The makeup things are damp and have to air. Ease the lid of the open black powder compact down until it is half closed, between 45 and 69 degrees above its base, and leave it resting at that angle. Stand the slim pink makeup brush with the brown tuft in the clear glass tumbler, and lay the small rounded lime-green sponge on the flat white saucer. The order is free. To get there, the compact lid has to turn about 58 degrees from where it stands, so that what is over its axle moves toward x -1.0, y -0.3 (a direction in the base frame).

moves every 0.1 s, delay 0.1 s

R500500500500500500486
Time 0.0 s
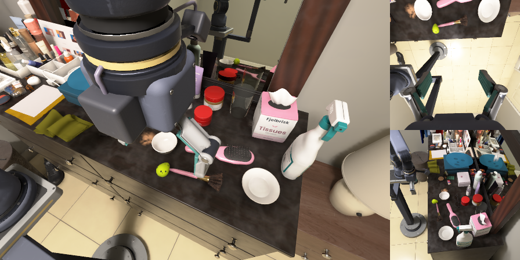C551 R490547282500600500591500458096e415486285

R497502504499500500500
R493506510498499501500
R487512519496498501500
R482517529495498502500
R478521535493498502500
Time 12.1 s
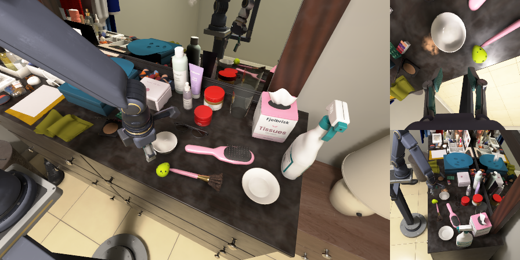C551 R465608321489599513560517422056e430492297

R522500482494490489500
R516500487496493492500
R510500491497495495500
R505501495498498497500
hold
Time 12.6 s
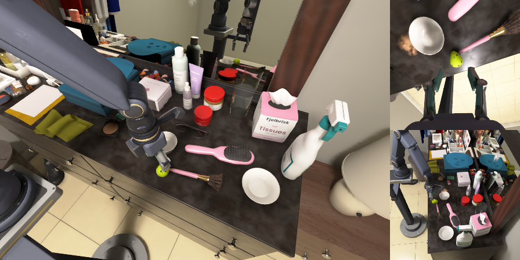C551 R474608314503600504572501431056e429492297

R500500500
R500500500500500500500
R500501500
R500506500
R500513500
R500519500
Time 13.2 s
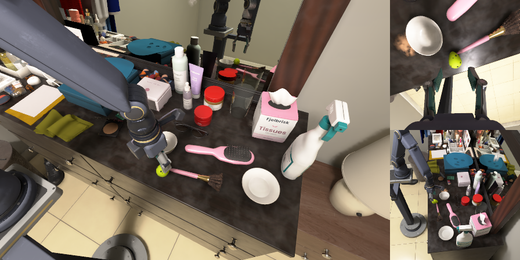C551 R474610313503600504572500431056e430493297

R500524500
R501525501
R501524501500500500480
R500519500
R500514500
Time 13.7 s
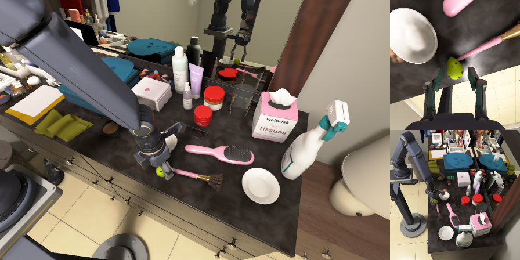C551 R474623314503600504572500431056e439499301

R500507500
R500502500
hold
R500500500500500500479
hold
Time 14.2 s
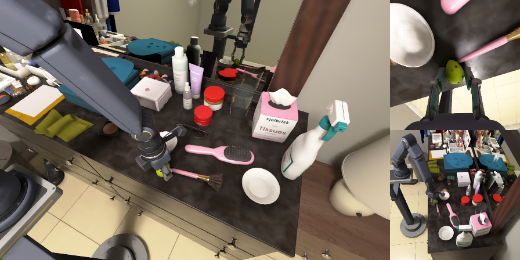C551 R474626314503600504572500430036e442501302

hold
hold
R500496500
R500489500
R502482500
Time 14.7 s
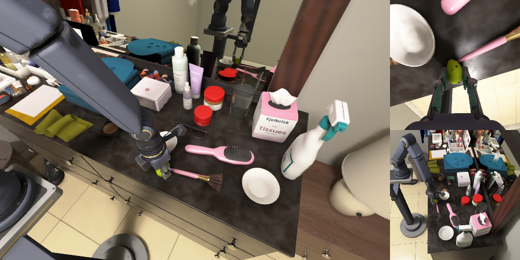C551 R474625314503600504572500430028e442501301

R505476499
R508477499
R509483499
R507490498
hold
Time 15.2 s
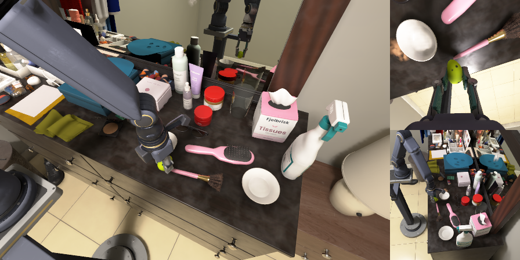C551 R477614313503600504572500430028e435496299

hold
hold
R508500499500502500500
R518499497500505500500
R530499495500509500500
R541499494500511500500
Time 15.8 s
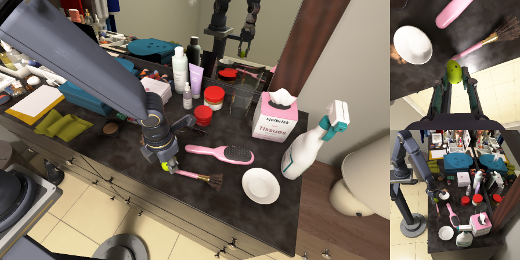C551 R482613312503600504569500428028e437497298

R547498492500513500500
R549498491500514499500
R550498491500514499500
R550498492500514499500
R550498492500514499500
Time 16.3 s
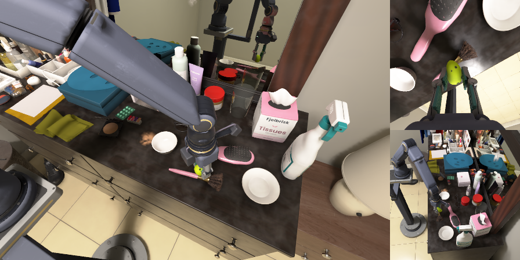C551 R507612308504600503550500413028e449506299

R551498492500514499500
R551498491500515499500
R550499492500514499500
R546504492500513499500
R538511494500511499500
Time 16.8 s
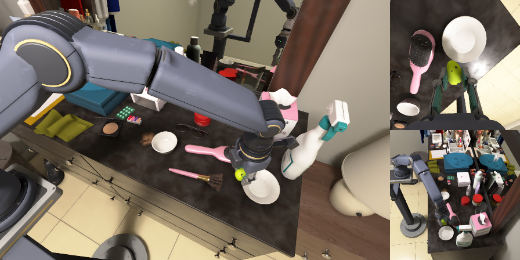C551 R535611303504600501524500403028e464525299

R524519496500506499500
R511524499501503499509
R505522500
R502517500500500499517
R500510500
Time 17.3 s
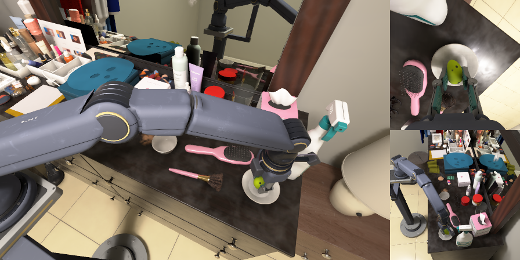C551 R547621301505600501512500401029e472544296

hold
hold
hold
hold
R500491500
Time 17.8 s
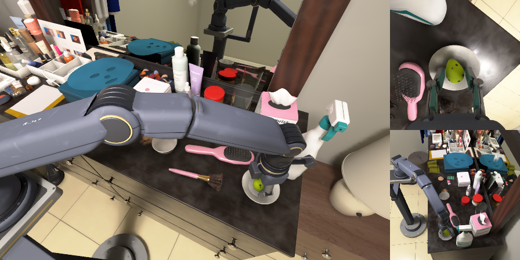C551 R547624301505600501513500401045e472545296

R499482500500500501494
R493474501500502504500
R486471502500505507500
R480480503501507511500
R474492504502508515500
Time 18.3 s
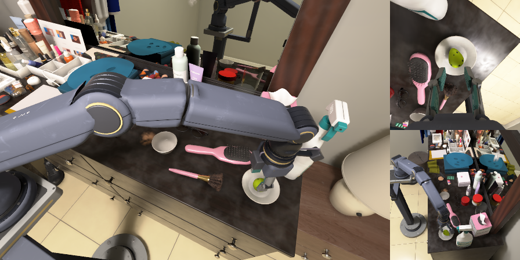C551 R542612302498600501508501400040e471540296

R472498504501509516500
R472500504501510516500
R472500504502509516500
R473500503502509516500
R473500504501509516500
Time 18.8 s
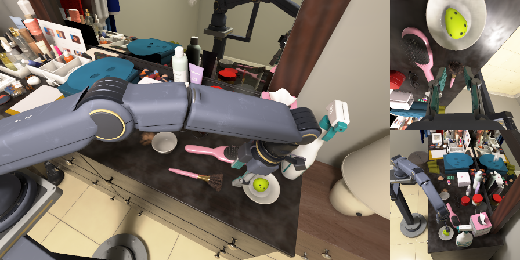C551 R527611304470595507490504401039e471541295

R473499504501509516500
R474499504501509515500
R476500504501508513500
R482500503501506510500
R489499502501504507500
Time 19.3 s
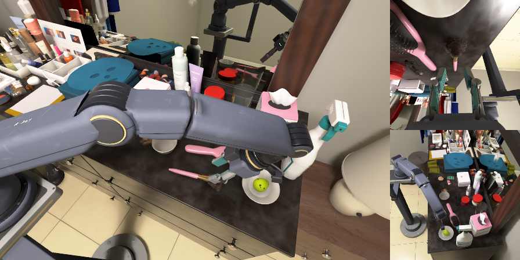C551 R513611306447583516473501404039e472542294

R495500501
R498500500
hold
hold
R498507500
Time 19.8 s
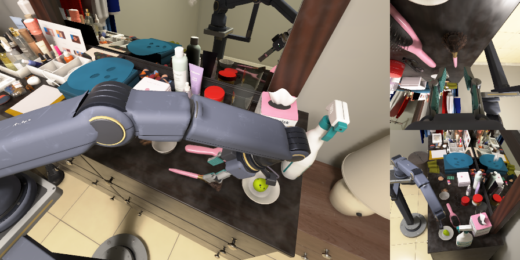C551 R511610307444581517470500404039e472541294

R496514501
R493520502
R491524503
R492523503
R494519502500500500484
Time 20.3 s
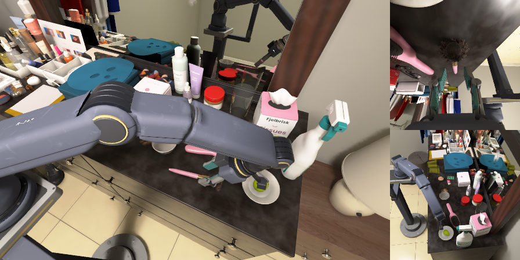C551 R508620308444581517471500404039e472542295

R495514501
R497510501
R499505501
R499502500
hold
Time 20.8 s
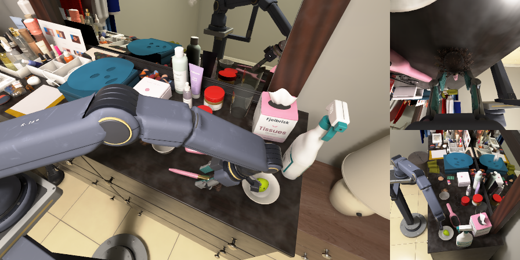C551 R506626308444581517470500404036e472544296

R500500500500500500467
hold
hold
hold
hold
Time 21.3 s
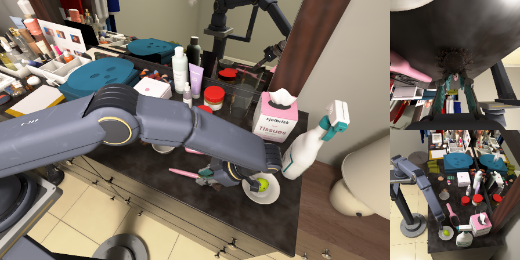C551 R506626308444581517470500404018e472544296

R500499500
R500493500
R500485500
R500477500
R500472500
R501476500
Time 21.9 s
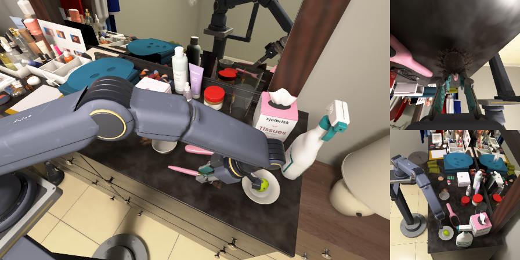C551 R506621308444581518470500404017e471540296

R500484500
R500492500
hold
hold
hold
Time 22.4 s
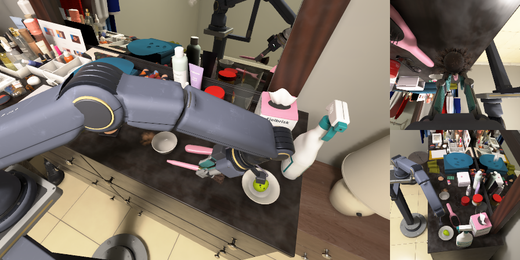C551 R506612308444581517470500404017e470536296

R502496504500499497500
R505491509501497494500
R509485516501495491500
R512481522502493488500
R514478525502492486500
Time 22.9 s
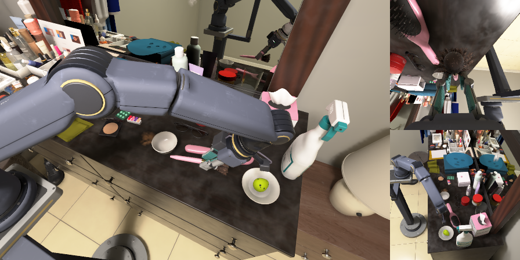C551 R509607313452586515476504403017e468532298

R515477526502492485500
R515476526503492484500
R515476526503492484500
R515476527502492485500
R515476527502492485500
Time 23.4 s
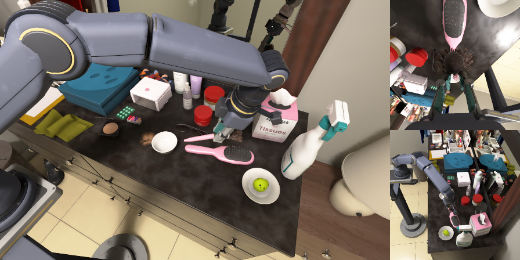C551 R516596326474596514492512401017e460522304

R514476526503491484500
R514476526503491484500
R515477527502492485500
R516477527502492485500
R516477528503492484500
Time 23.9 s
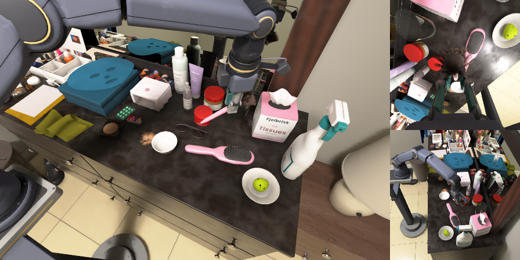C551 R525581343503599516515515402017e454516309

R515478528503492484500
R516481528502492484500
R516484529502491485500
R516487530503491485500
R517491532503492484500
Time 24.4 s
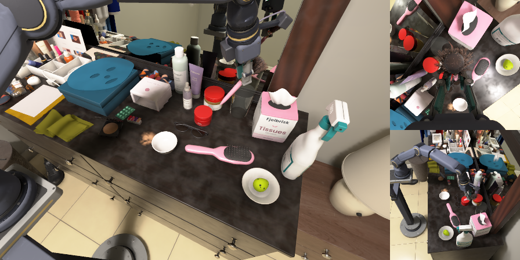C551 R533571357526594522533512406017e451515314

R518495533503492484500
R518498533503492484500
R518500531502492485500
R516500529502493487500
R512501522502495490500
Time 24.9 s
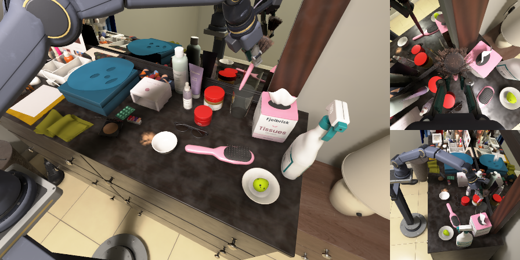C551 R543568375548582532550504413017e451520320

R507501514501496493500
R504500507
hold
hold
hold
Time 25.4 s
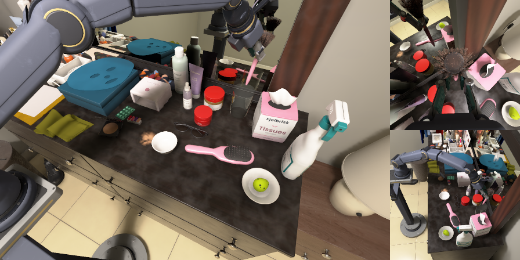C551 R547569382554576536555500417017e452524322

R500508499
R499517499
R499525500
R499530500
R499534499
R499534499
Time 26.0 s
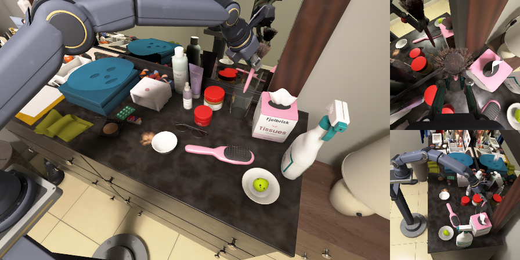C551 R547579382554576536555500417017e453525323

R499533499
R499529499
R499522500
R500516500
R500512500
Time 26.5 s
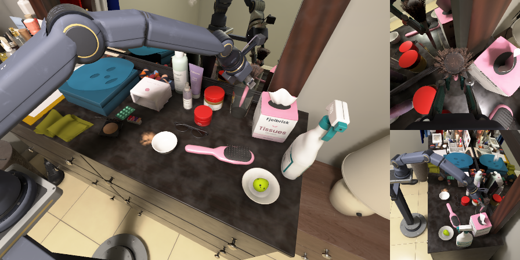C551 R546595381554576536555500417017e454529324

R500511500
R499507500
hold
hold
hold
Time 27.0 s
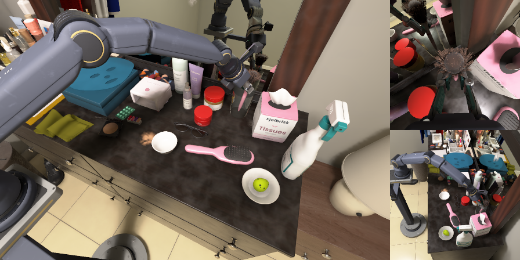C551 R546600381554576536555500417017e455531324

R501499500500500500518
hold
hold
hold
hold
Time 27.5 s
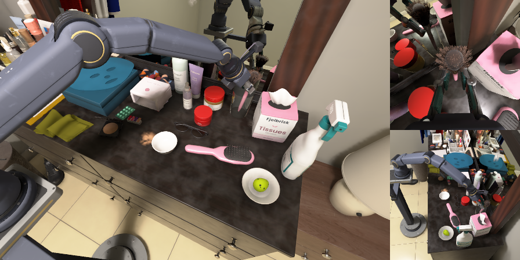C551 R546600381554576536555500417028e455531324

hold
R499499500
R494493497
R489485493500500500540
R482475488500500500540
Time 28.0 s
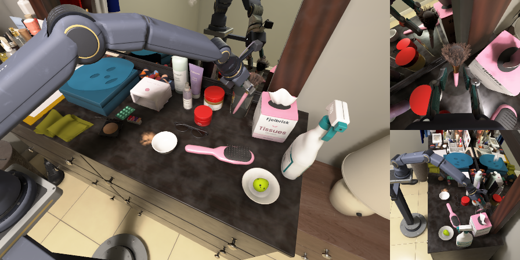C551 R544598380554576536555500417036e454529324

R476466484500500500540
R473462482500500500540
R474465482500500500540
R481473486500500500540
R488482491500500501540
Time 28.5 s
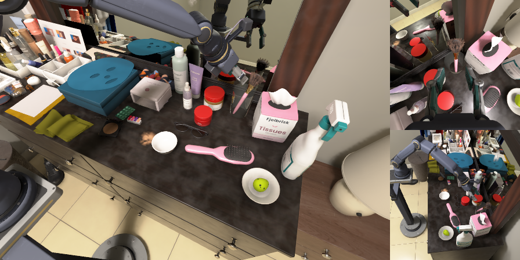C551 R531580372555575537555500417050e443508316

R494491496499500501540
R498498499499500500533
R500500500500500500500
hold
hold
